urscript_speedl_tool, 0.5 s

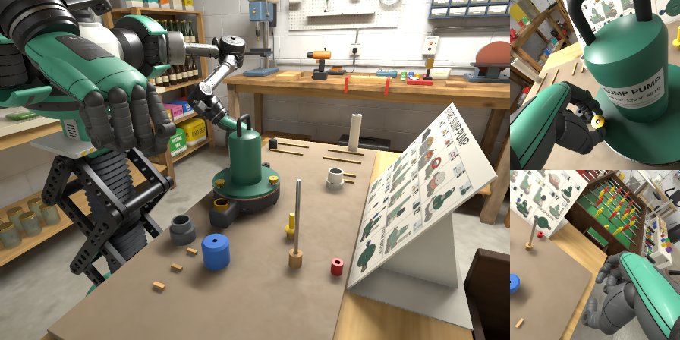R -144 129 309, 0 100 1, 94 0 -35, 14, tips 18 26 107, 17 68 108, 7 43 74, -10 41 66, -22 39 60. L -42 344 782, 8 98 -16, -100 8 3, 16, tips 15 -32 123, 24 -63 124, 5 -62 123, -10 -40 61, -21 -40 56. Base. Camera 1254, -1 43 90, 100 3 0

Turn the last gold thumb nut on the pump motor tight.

speedl(in_tool([0.000, 0.000, 0.000, 0.00, 0.00, 0.00]), a=5) # right
rq_move(217) # right
set_thumb([0.000, 0.000, 0.000]) # right
set_index([0.000, 0.000, 0.000]) # right
set_middle([0.000, 0.000, 0.000]) # right
set_ring([0.000, 0.000, 0.000]) # right
set_little([0.000, 0.000, 0.000]) # right
speedl(in_tool([0.001, 0.000, 0.000, -0.13, 0.06, 0.79]), a=5) # left
rq_move(253) # left
set_thumb([0.001, -0.002, -0.001]) # left
set_index([0.000, 0.000, 0.000]) # left
set_middle([0.000, 0.000, 0.000]) # left
set_ring([0.000, -0.002, -0.009]) # left
set_little([-0.002, -0.002, -0.006]) # left
set_base([0.000, 0.000, 0.000])
